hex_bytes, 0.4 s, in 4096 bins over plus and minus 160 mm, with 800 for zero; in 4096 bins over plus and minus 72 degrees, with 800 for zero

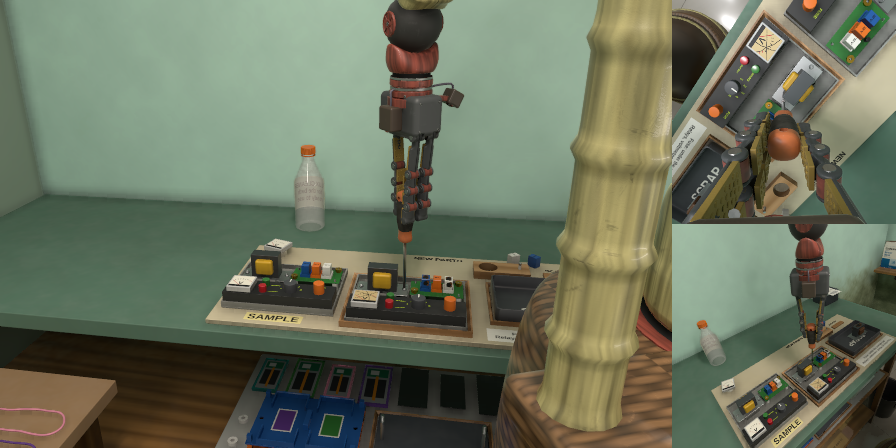R 111 322 878, 0 100 -1, -51 1 86, 26. Base. Camera 1375, 0 37 93, 100 1 0

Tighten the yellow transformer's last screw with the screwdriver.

7F97F68037FE7FDD04E02800800800
